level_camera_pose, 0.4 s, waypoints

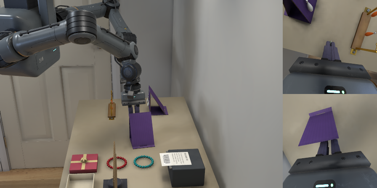R -34 726 1314, 5 98 -19, -99 2 -14, 14. L -56 768 1631, 8 89 -46, -98 -1 -19, 4. Base. Camera 798, 0 42 91, 100 1 0
R491681578505598481401502486014 L486692658508589454402499481004 B500500500

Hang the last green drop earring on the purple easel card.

L486687658508588454402500481005
